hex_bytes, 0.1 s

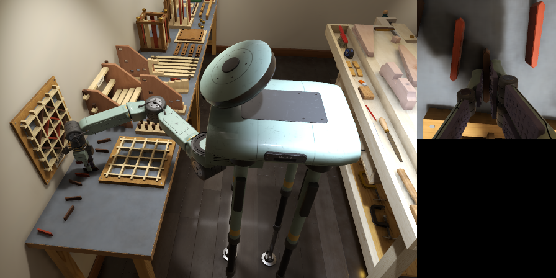R -584 1104 1007, -1 100 8, -8 -8 99, 7. Base. Camera 1133, -1 68 74, 100 1 0

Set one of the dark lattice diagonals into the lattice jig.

7E87FF74F800800800FFF800800800
